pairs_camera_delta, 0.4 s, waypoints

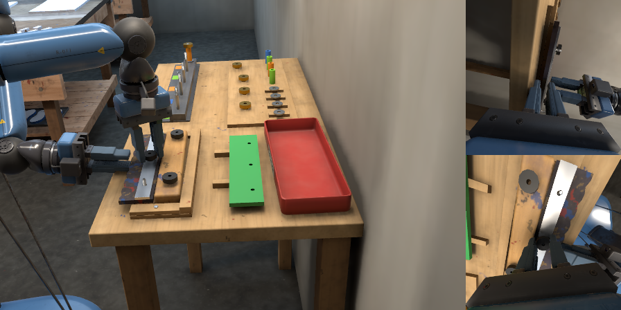R -163 -6 943, 4 87 49, -88 27 -40, 27. L -220 11 973, 100 4 5, 6 -87 -48, 15. Base. Camera 492, -4 -88 -48

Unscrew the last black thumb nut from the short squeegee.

R: position x=+0 y=+0 z=+0 rotation rx=-2.3 ry=-44.4 rz=-24.4 grip=-27 | L: position x=+0 y=+0 z=+0 | base forward=+0 left=+0 turn_left=+0.0
